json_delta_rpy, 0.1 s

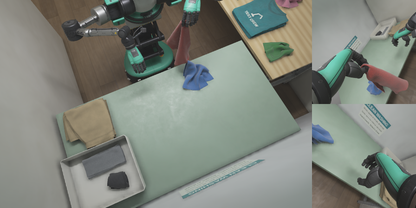R 516 -186 201, 9 1 -100, 99 10 9, 43, tips 15 18 124, 21 76 125, 4 76 125, -13 77 122, -28 79 109. L 488 93 406, 20 -14 -97, -81 54 -25, 0, tips 17 -43 123, 24 -57 126, 5 -55 125, -13 -50 121, -28 -52 110. Base. Camera 1059 -291 1206, -27 9 -96, 38 92 -2

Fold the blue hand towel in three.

{}
